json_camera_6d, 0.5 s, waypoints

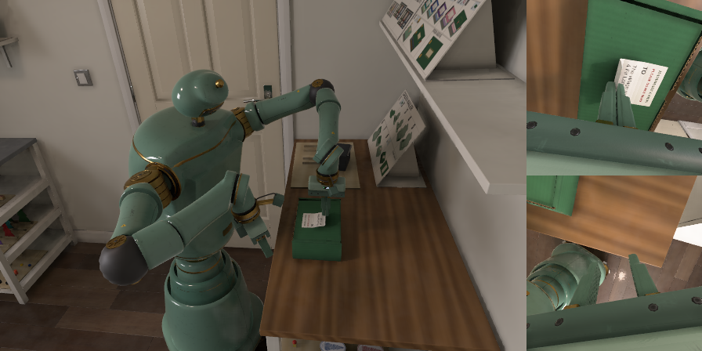R 4 189 1002, 34 76 56, 34 45 -82, 40. L 202 116 1221, 5 85 52, -98 -5 17, 0. Base. Camera 845, -7 -86 -51
{"right": {"position": [0.004, 0.189, 1.002], "rotation": [0.879, -0.467, 0.102, 0.337, 0.454, -0.825], "gripper": 0.040}, "left": {"position": [0.202, 0.116, 1.221], "rotation": [-0.166, 0.520, -0.838, -0.985, -0.046, 0.167], "gripper": 0.000}, "base": [0.000, 0.000, 0.000]}

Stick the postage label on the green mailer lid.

{"right": {"position": [0.004, 0.189, 1.003], "rotation": [0.879, -0.466, 0.101, 0.336, 0.453, -0.826], "gripper": 0.040}, "left": {"position": [0.203, 0.126, 1.227], "rotation": [-0.166, 0.521, -0.838, -0.976, 0.032, 0.213], "gripper": 0.012}, "base": [0.000, 0.000, 0.000]}
